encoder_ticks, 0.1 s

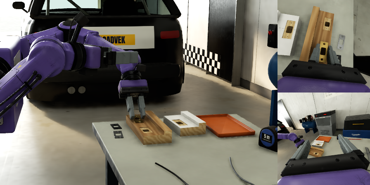R joints 139 125 75 144 95 48 -22, 411 -308 1148, 85 52 -7, 52 -85 1, 94. L joints 107 40 67 102 115 49 -54, 512 19 898, 6 -65 -76, -100 -9 1, 27. Torso joints 657. Camera 267 -1461 1316, 16 96 -22, 99 -16 1
3627,3475,2904,3685,3125,2599,1799,94,3268,2509,2809,3210,3352,2601,1432,27,657

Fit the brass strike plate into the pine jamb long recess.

3627,3475,2905,3685,3124,2600,1799,94,3268,2509,2809,3210,3352,2600,1432,0,657
